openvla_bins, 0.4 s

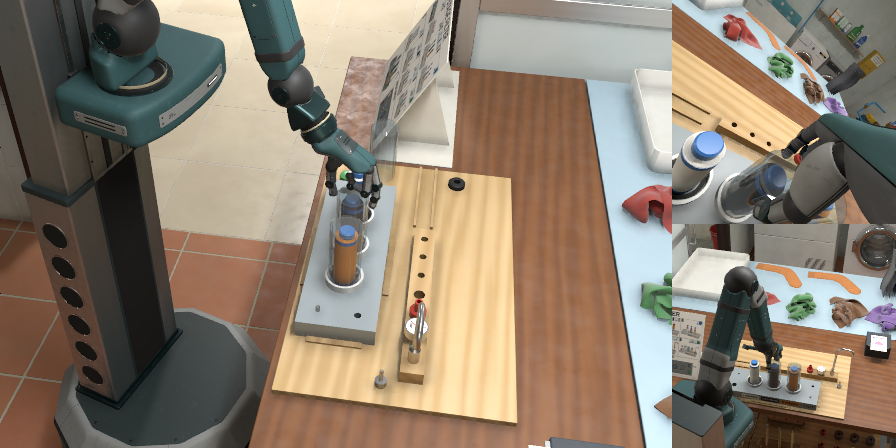R 30 -51 1452, -2 75 66, 91 29 -29, 40, tips 16 10 124, 15 86 126, 6 44 70. Base. Camera 1096, 3 -75 -66

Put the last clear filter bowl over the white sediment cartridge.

128 124 125 128 128 128 134 127 120 128 129 134 128 128 127 131 128 128 128
